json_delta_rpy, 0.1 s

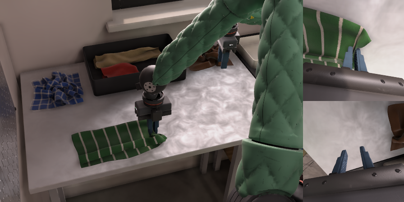R 746 166 143, 0 0 -100, 100 3 0, 33. L 554 434 14, -5 2 -100, 21 -98 -3, 7. Camera -356 519 943, 75 -7 -66, -9 -100 0

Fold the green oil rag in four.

{"left": {"position": {"x": -0.7, "y": 2.3, "z": 5.8}, "grip": 0.04}}
